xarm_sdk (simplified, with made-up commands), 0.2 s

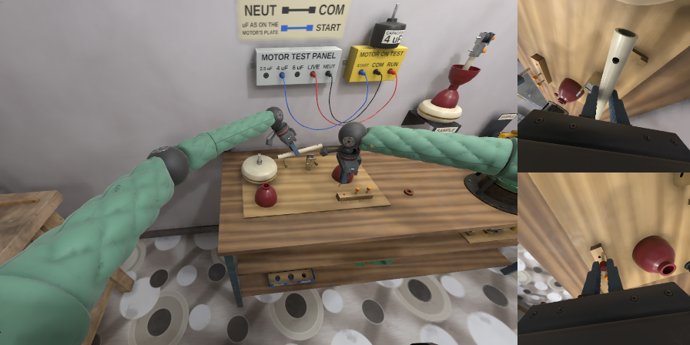R 683 -408 113, 0 -14 -99, 99 -14 2, 13. L 908 -272 93, -19 -54 -82, 94 13 -31, 20. Base. Head -6 42. Camera 149 -15 666, 74 -7 -67, -10 -99 0
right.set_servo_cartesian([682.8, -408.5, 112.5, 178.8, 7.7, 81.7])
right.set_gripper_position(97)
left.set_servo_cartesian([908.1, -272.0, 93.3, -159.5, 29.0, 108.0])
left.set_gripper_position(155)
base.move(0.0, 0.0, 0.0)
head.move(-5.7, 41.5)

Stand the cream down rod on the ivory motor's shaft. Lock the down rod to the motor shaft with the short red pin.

right.set_servo_cartesian([702.0, -384.0, 112.8, 177.0, -1.4, 84.1])
right.set_gripper_position(0)
left.set_servo_cartesian([904.1, -264.6, 104.3, -149.1, 29.8, 117.1])
left.set_gripper_position(0)
head.move(-5.8, 41.5)
